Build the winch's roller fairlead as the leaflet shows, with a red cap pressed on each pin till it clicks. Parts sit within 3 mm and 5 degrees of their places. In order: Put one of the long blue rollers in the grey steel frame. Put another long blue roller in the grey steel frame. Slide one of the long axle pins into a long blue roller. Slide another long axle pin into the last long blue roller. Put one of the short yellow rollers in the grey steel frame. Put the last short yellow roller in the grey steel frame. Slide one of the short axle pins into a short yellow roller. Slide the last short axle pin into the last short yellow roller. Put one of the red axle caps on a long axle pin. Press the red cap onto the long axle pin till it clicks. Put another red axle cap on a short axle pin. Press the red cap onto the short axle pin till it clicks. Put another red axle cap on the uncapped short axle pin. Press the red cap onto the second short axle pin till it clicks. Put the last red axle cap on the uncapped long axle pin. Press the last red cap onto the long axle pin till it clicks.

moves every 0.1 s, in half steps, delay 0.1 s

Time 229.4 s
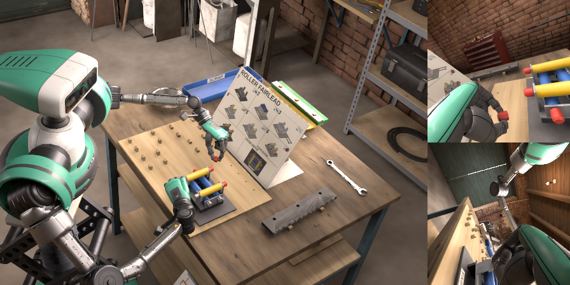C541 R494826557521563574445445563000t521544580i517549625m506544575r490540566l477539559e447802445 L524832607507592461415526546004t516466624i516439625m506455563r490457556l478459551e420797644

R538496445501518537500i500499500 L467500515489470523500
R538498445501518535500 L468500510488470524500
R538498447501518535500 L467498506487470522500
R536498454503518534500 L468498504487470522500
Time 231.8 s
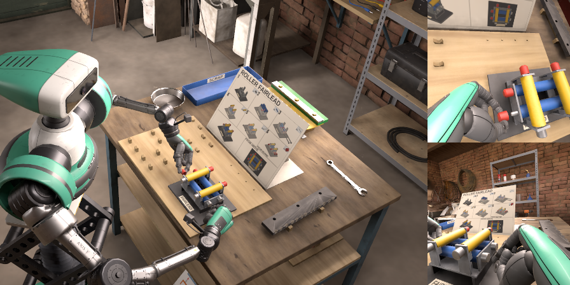C541 R523836546481557580576456549000t521544580i517548624m506544575r490540566l477539559e452798446 L494836590498560420433440457004t516467624i515439625m506455563r490457556l478459551e397794645

L500498500500498500500
hold
hold
hold
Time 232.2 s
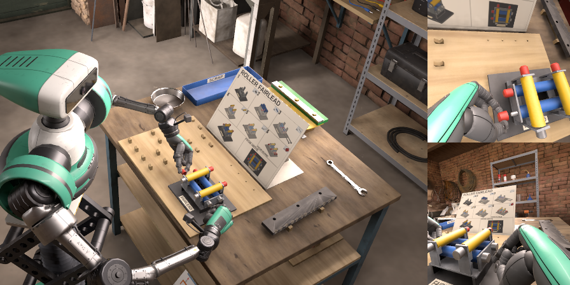C541 R523836546481557580575456549000t521544580i517548624m506544575r490540566l477539559e452798446 L494835590499560420433440456004t516467624i515439625m506455563r490457556l478459551e396794645

R499500502 L501500498500502498500e505494505
R497500505 L505502495498504499500
R496500509499502502500 L504502493498504499500
R496500509 L506500492498504499500
R496498507500500500500 L506500490
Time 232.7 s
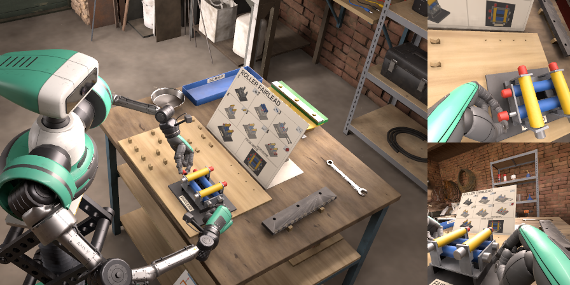C541 R523836547481557580576457549000t521544580i517548624m506544575r490540566l477539559e452798446 L495836589498559419432440458004t516467624i515439625m506455563r490457556l478459551e398793645

R495498505 L506500490
L508498490
L507498488
Ri500501500 L506500490
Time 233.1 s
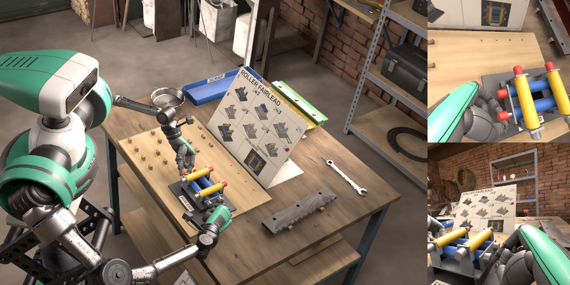C541 R523836548482557580576457548000t521544580i517547624m506544575r490540566l477539559e452798446 L497836587497558419431440459004t516467624i515439625m506455563r490457556l478459551e400794646

L504500493
L503500495
Ri500502501
Ri499503501
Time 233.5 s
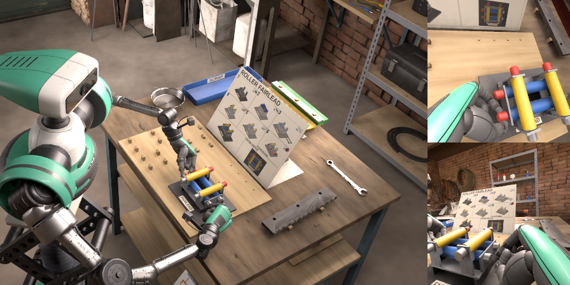C541 R523836548482557580576457548000t521544580i517548624m506544575r490540566l477539559e452798446 L497836586497559419431440459004t515467624i515439625m506455563r490457556l478459551e401794646

Ri500502501
Ri500501500
Ri500501500 Lt501495499i501505499
Ri500501500 L500498500t499500500i500501500
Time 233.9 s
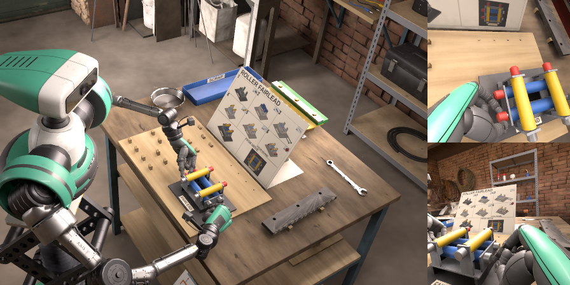C541 R523836548482557580576457548000t521544580i517548625m506544575r490540566l477539559e452798446 L497836586497559419431440459004t515467624i515439625m506455563r490457556l478459551e401794646

Ri500502501 Lt500501500i500499500
Ri499503501 Lt501501500i500498500
Ri500502501 Lt501502500i500498500
Ri500499500 Lt501503500i500497500
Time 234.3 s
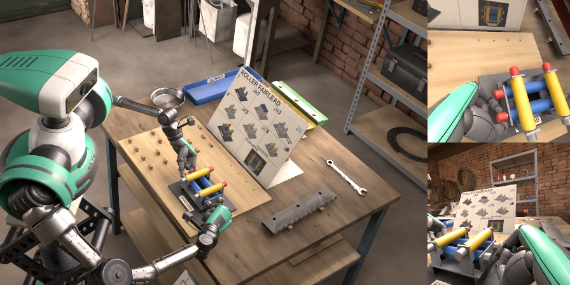C541 R523836548482557580576457548000t521544580i517548625m506544575r490540566l477539559e452798446 L498836585497558419431440459007t514469625i515438625m506455563r490457556l478459551e401794646

L495500505t500503500i500496500
L489500515i500495500
L482496519t500502500m500500501
L473490515i500499500m500501505r500501502l500501504
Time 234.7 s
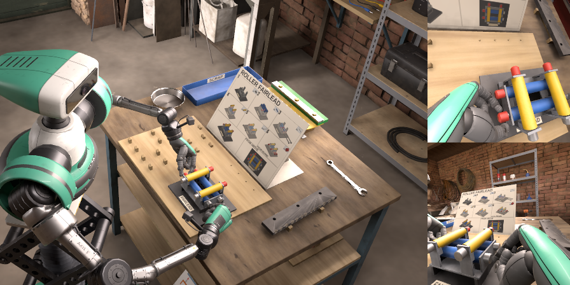C541 R523836548482557580576457548000t521544580i517548625m506544575r490540566l477539559e452798446 L497836587497558419431440459012t515472625i515433625m506455563r490457556l478459551e400794646

L472484505i500501500m500500506r500502506l500501503
L480484495t500501500m500500506r500501504l501502506
R496500507 L491488490m500500505r500503504
R494500510 L499494490m500500505r500502504l500500503
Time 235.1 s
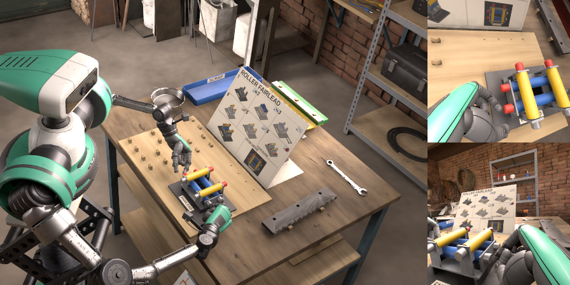C541 R523836548482557580576457548000t521544580i517548625m506544575r490540566l477539559e452798446 L492833588498558419431440459014t515473624i515433625m506456569r490459561l478461556e395793645

R492498510 L504498491m500501503l500500502
R489498513 L506500490m500500502
R487498516 L507498488r500499501
R486500516 L509498485r500499501
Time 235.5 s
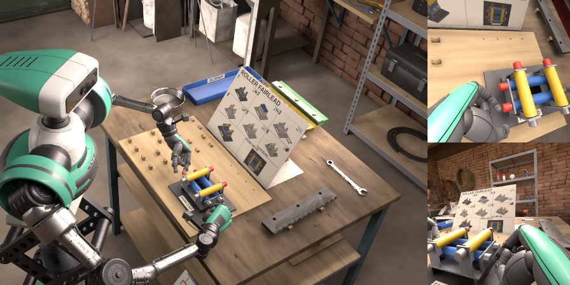C541 R523836548482557580576457548000t521544580i517547624m506544575r490540566l477539559e452797446 L492833587497559419432440458013t515473624i515433625m507457573r490461564l478461559e395793645

R484500519 L508498483
R483500523 L508498482i500500501
R481500523 L508496482
R481500523 L508496482i500498501
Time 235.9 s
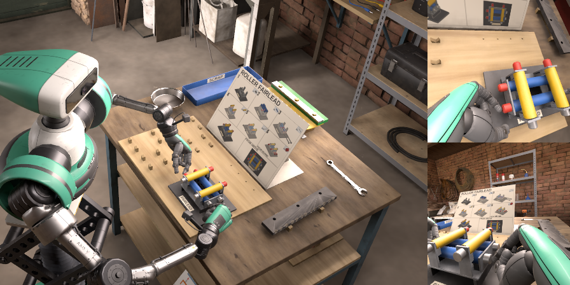C541 R523836548483558580577457547000t521544580i517547624m506544575r490540566l477539559e452797446 L493833587497560420432440457013t515473624i515434625m507457573r491460565l478461559e397793645

R483500521 L504498484
R486500516i500502500 L500498492
R488500511 L496498499
R494500508i500503500 L491498506i501498501
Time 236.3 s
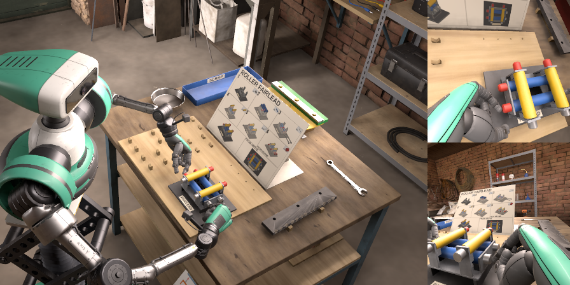C541 R523836548483558580577457548000t521544580i517546624m506544575r490540566l477539559e452797446 L493833587497560420432440458013t515473624i515433625m507456574r491460565l478461559e396793645

R497500503i499505502 L490498509
Ri500499500 L494500508
Ri500497499 Li499501500r500500501
Ri501496498 Li499501499
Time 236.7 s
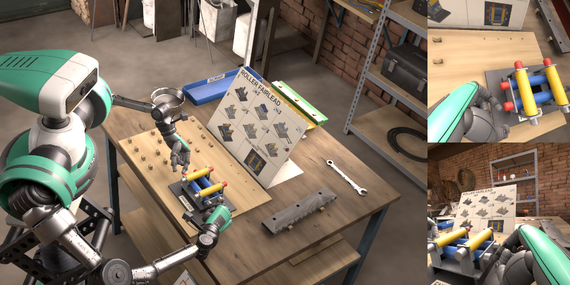C541 R523836548482557580576457548000t521544580i517549625m506544575r490540566l477539559e452798446 L491832588497559419431440459014t515473624i516431626m507456574r491460565l478461559e394793645

Ri500499499
R498498500i500499500 L499498502t500502500i500499500m500500501
R506496490i501495499 L494492510i500498500
R515490478i500498499 L493484520
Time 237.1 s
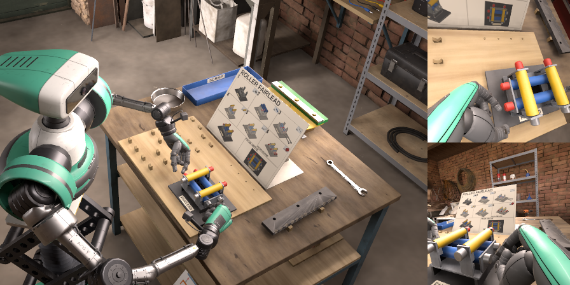C541 R523836548481557580576457549000t521544580i517547624m506544575r490540566l477539559e452797446 L491832588497558419431440459014t515474624i515432625m507456574r491460566l478461559e394793645

R524472465e501486487 L501466535
R527452460i500501500 L515448544t500502500i500498500
R527436460i499504502 L529438548t500508500i500493500
R524432463i499505502 L540436550t500513500i500487500
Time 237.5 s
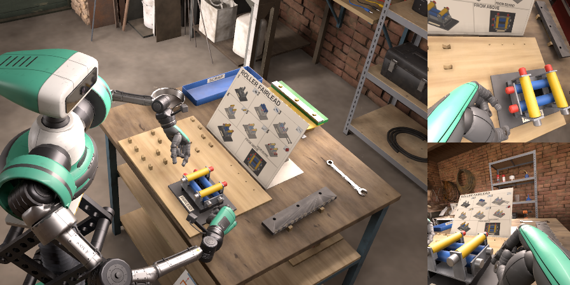C541 R526831542481557580576457549000t521543580i518544623m506544575r490540566l477539559e452795444 L492826595498558419431440459017t515476624i515430625m507456575r491460566l478461559e393792645

R520440472i500502501 L544438551502500501500t500516500i500484500
R513458480i500501500 L543446547t500517500i500483500
R506478490 L532460535t500518500i500483500
L523472525t500518499i500483499
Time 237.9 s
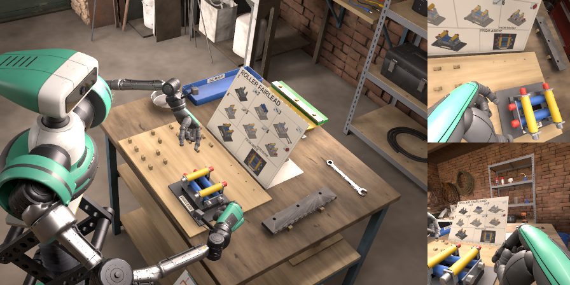C541 R531819536481557580576457549000t521544580i517547624m506544575r490540566l477539559e454788439 L500814604497559420432440458043t515493625i515412626m507456575r491460566l478461559e402788649

L511484512t500513498i500488498
hold
L500500500
hold
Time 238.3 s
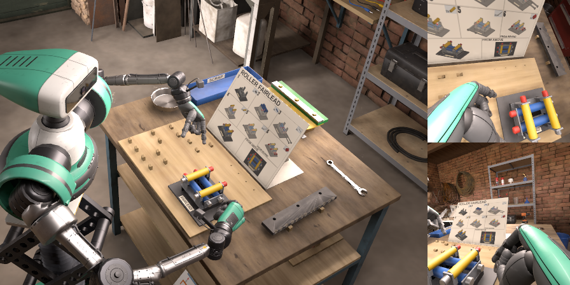C541 R531818535481557580576457549000t521544580i517548624m506544575r490540566l477539559e454788439 L503810608497559419431440458070t515511623i515395624m507456575r491460566l478461559e405786651

hold
hold
hold
hold
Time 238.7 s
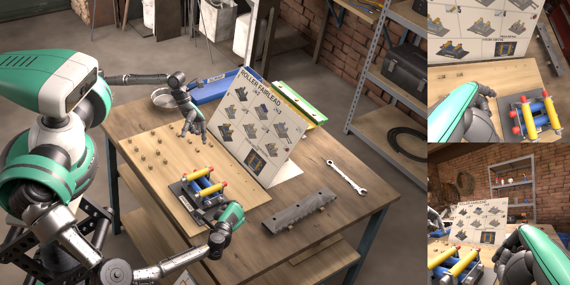C541 R531818535481557580576457549000t521544580i517548624m506544575r490540566l477539559e454788439 L503811608497559419431440458071t515512623i515394624m507456575r491460566l478461559e405786651

hold
hold
hold
hold
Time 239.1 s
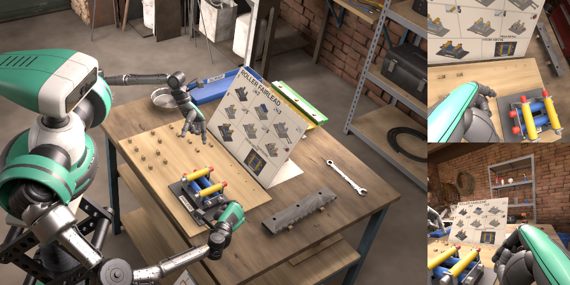C541 R531818535481557580576457549000t521544580i517548624m506544575r490540566l477539559e454788439 L503811608497559419431440458071t515512623i515394624m507456575r491460566l478461559e405786651

done
